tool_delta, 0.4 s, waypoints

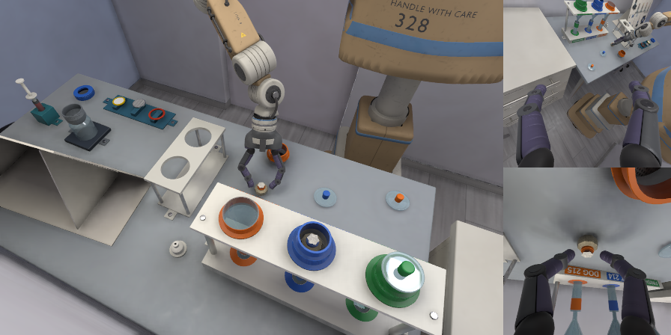R 15 650 431, -5 87 -49, 100 0 -9, 39, tips 0 -27 146, 0 28 147. L 711 330 412, -76 61 -20, -50 -36 79, 126, tips 0 75 146, 0 -74 147. Base. Camera 688, -1 80 59, 100 2 0

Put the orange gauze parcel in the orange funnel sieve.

R501500500500500500485t500508500i500492500 L500500500 B500499500
